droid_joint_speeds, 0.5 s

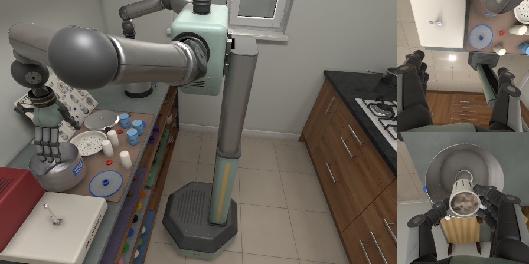R joints 100 58 -122 68 -71 13 102, 551 -535 1061, -1 0 -100, 100 -1 -1, 47, tips 0 -30 144, 23 26 145, 0 35 147, -23 26 145. L joints 149 63 -146 118 -79 20 -136, 435 399 1221, 0 0 -100, 0 -100 0, 126, tips 0 76 145, 23 -74 147, 0 -74 147, -23 -74 147. Torso joints 919. Base. Camera -31 862 1723, 7 -75 -66, -99 -12 3

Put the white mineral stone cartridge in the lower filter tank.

[-0.31, -0.09, 0.03, -0.19, 0.24, 0.02, 0.00, 0.75, 0.000, 0.000, 0.000, 0.000, 0.000, 0.000, 0.000, 0.000, 0.000, 0.000, 0.000, 0.000, 0.01, 0.00, 0.00, 0.01, 0.00, 0.00, 0.00, 0.00, 0.000, 0.000, 0.000, 0.000, 0.000, 0.000, 0.000, 0.000, 0.000, 0.000, 0.000, 0.000, 0.000, 0.000, 0.000, 0.000]
